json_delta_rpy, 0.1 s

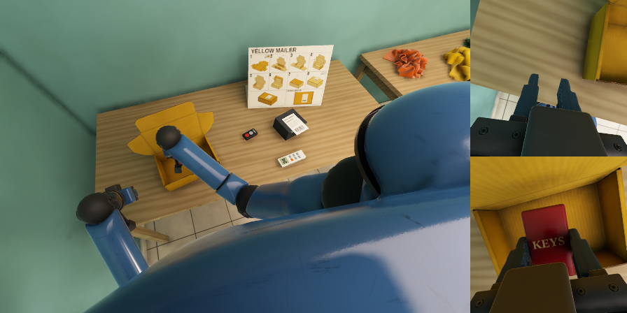R 544 11 129, 31 -3 -95, -5 -100 2, 57. L 434 232 161, 45 0 -89, 0 -100 0, 30. Base. Camera 89 -27 831, 43 -20 -88, -42 -91 0

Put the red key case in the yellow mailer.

{"right": {"position": {"x": -0.2, "y": 20.1, "z": -2.1}, "rotation": {"roll": 0.5, "pitch": -0.4, "yaw": 1.4}, "grip": 0.43}}
